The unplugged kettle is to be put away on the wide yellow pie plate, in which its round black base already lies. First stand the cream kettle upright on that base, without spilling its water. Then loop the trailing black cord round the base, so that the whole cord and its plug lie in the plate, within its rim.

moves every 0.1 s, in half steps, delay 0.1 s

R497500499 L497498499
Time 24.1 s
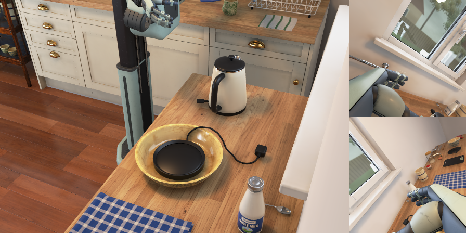C538 R493633562596521483479520404081t513490603i518589604m503590605r489590602e473598650 L569654660467509406405495532081t513510603i518411604m503411605r489410602e552641782

R497504499 L497504499
R497516499e502518499 L498516501e500518500
R498534501e501536502 L498534501e500536500
R498548501e500546500 L498546501e502546499
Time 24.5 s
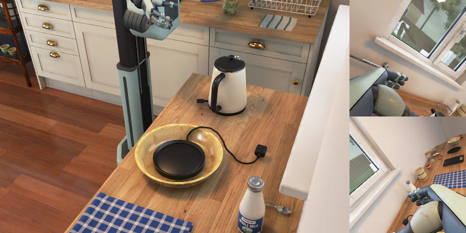C538 R493635562596521483479520404081t513490603i518589604m503590605r489590602e473599649 L569657660467510406406495532081t513510603i518411604m503411605r489410602e552642782

R497552502e500544496 L497550499e503548498
R496550500e500542496 L496550500e503548498
R497544499e502542499 L496544500e502544499
R497538499e501542502 L498538501e500540500
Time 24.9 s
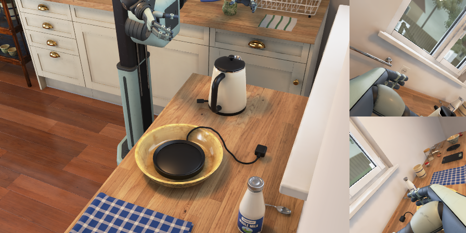C538 R493646562596521483479520404081t513490603i518589604m503590605r489590602e473609649 L569668660467509406406494532081t513510603i518411604m503411605r489410602e552652781

R497536502e501544502 L498534501e499538498
R497526502e503542505 L497526499e497534499
R497512499e504524502
hold
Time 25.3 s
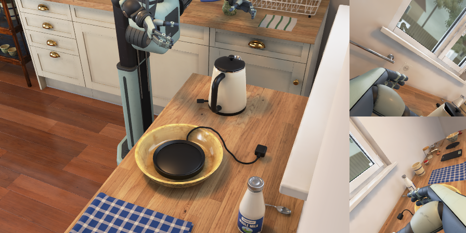C538 R493653562596521483479520404081t513490603i518589604m503590605r489590602e473617649 L569674659467509406405495532081t513510603i518411604m503411605r489410602e552660782

hold
hold
hold
R512512493501492497500t500502501i500498501m500498500r500498500 L498500501
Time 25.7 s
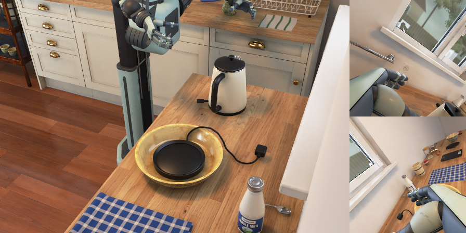C538 R493653562596521483479520404081t513490603i518589604m503590605r489590602e473618649 L569674659467509406406495532081t513510603i518411604m503411605r489410602e552661782

R528528484500482496500t500505501i500495501m500494500r500495500
R547546470500472493500t500508501i500492501m500491500r500492500
R561560462498462489500t500510500i500490500m500490500r500490500
R571570456499456487500t500511500i500490500m500490500r500489500e446514353
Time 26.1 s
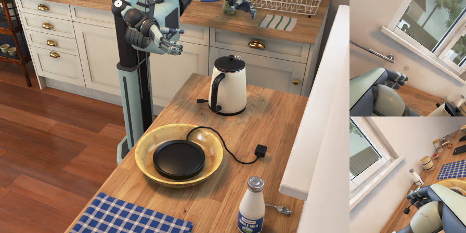C538 R501659559598517498494521402073t513496605i518582606m503582605r490583602e470617639 L569674660467509406405495532081t513510603i518411604m503411605r489410602e552661782

R575576454499454487500t500507501i500497500m500498500r500494500e431534343
R572578457497450488500t501528498i500485500m500491500r500496500e436558340
R567580463495450487500t500502500i500498500m500498500e444582342
R556582469494450485500t500510499i500493500m500495500r500498500e449604354
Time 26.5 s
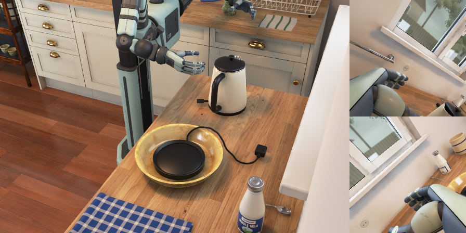C538 R516675551594508532530519407043t513516605i518569606m503573605r490575602e457624607 L569674659467509406405495532081t513510603i518411604m503411605r489410602e552661782

R548580474492450486500t500489500i500505500m500501500e449624370
R534578480490454487500t500492500e458632393
R524574486490458487500m500501500e464638415
R514562492493466488500e469628439
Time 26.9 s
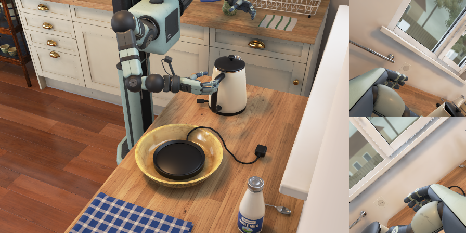C538 R525691546578502563563509422052t513508605i518572606m503573605r490573602e447648580 L569674659467510406405494532081t513510603i518411604m503411605r489410602e552661782

R506550494494472490500e473612462
R503534498494480494500e480588474
R500522500495488496500e487558487
R499508503498494497500
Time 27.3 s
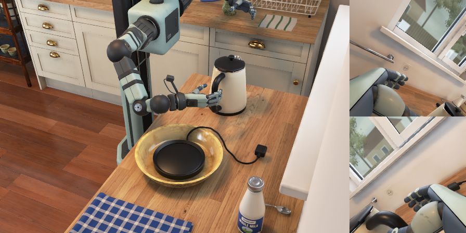C538 R526701545565500576576501435054t513506605i518573606m503573605r490573602e441672570 L569674659467510406406494532081t513510603i518411604m503411605r489410602e551661782

hold
R499498503
hold
hold
hold
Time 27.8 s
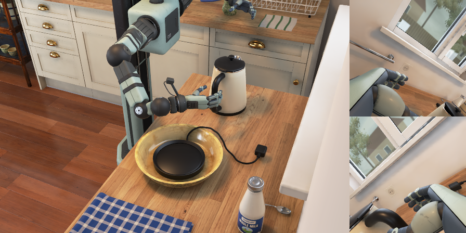C538 R526702545563500577577500437054t513506605i518573606m503573605r490573602e440676569 L569674659467510406405495532081t513510603i518411604m503411605r489410602e552661782

hold
R499496505
R498494508
hold
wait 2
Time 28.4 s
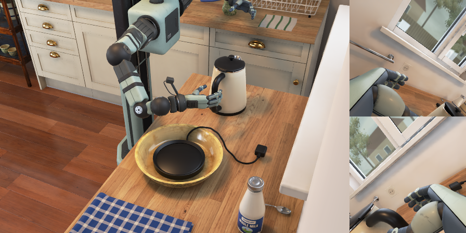C538 R526702546563500577577500437054t513506605i518573606m503573605r490573602e440675569 L569674659467510406405495532081t513510603i518411604m503411605r489410602e552661782

R507504517
R517510532
R526512548
R530510552
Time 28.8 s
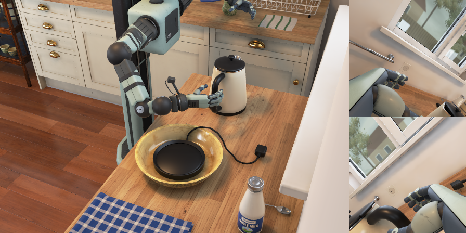C538 R528703548563500577577500437054t513506605i518573606m503573605r490573602e442673569 L569674659467510406405495532081t513510603i518411604m503411605r489410602e552661782

R528506548
R525502539
R520500530
R516500523
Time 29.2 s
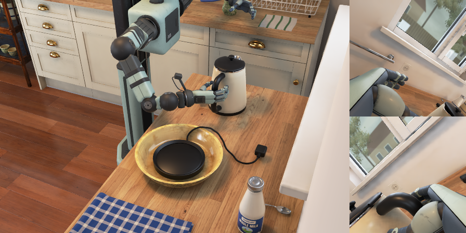C538 R534705558563500577577500437054t513506605i518573606m503573605r490573602e445669570 L569674659467509406405494532081t513510603i518411604m503411605r489410602e552661782

R508498514
hold
hold
hold
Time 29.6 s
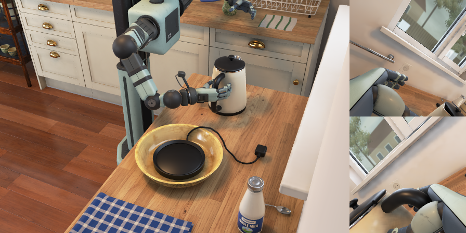C538 R536705560563500577577500437054t513506605i518573606m503573605r490573602e447667570 L569674659467510406406495532081t513510603i518411604m503411605r489410602e552661782

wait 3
R497498502
hold
hold
R499498503
Ri500495500m500494500r500494500
Ri500482500m500483501r500481500
Ri501479499m500480498r499478497
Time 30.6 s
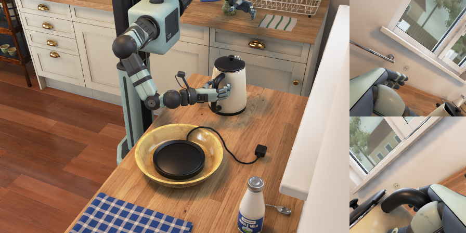C538 R536705560563500577577500437051t513506605i518570606m503570606r490570602e447667570 L569674659467510406405495532081t513510603i518411604m503411605r489410602e552661782

Ri500475494m501477491r500477493
Ri499476491m501478489r502478490
Ri498479489m501480487r503480487
Ri498485489m500483484r502483485
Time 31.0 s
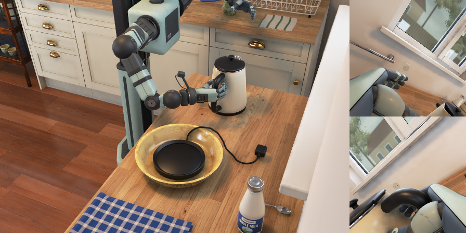C538 R536705560563500577577500437025t513506605i518542601m505544598r490543596e447667570 L569674659467510406405495532081t513510603i518411604m503411605r489410602e552661782

Ri499492491m500485483r502485483
Ri499494492m500490484r502488482
Ri500495492m500495487r501493485
Ri500496491m500499490r500498489
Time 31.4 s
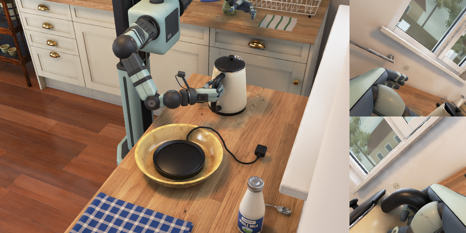C538 R536705560563500577577500437007t513506605i516527588m504524579r493522576e447667570 L569674659467510406405494532081t513510603i518411604m503411605r489410602e552661782

Ri500498493m500501492r500500490
Ri500500494m500502493r500501490
Ri500501494m500503493r500502491
R498490501502500496500i500501494m500504494r500503493
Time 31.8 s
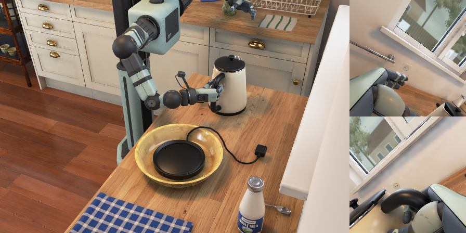C538 R536705560563500577577500437005t513506605i516523579m504524566r493521561e447668570 L569674659467510406405494532081t513510603i518411604m503411605r489410602e552661782

R498484501505502492500i500501494m500504494r500505495
R497480502506502490500i500502494m500504495r500506497
R498476504506502487500i500502494m500505495r499507499
R499474503506504487500i500502494m501505495r499507499
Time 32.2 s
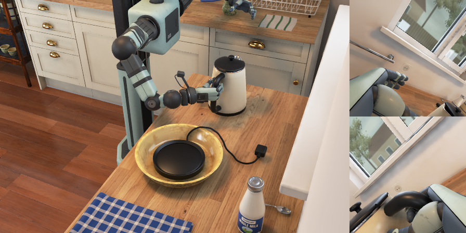C538 R536703560564495577577499436008t513506605i516525570m504528559r493526553e446669570 L569674659467509406405494532081t513510603i518411604m503411605r489410602e552661782

R499470503506504487500i500502493m501505495r498506498
R496466505504502486500i500501492m501505495r498505496
R497464506505502485500i500501491r499505495
R499456505508504486500i500500490m500506496r499504493
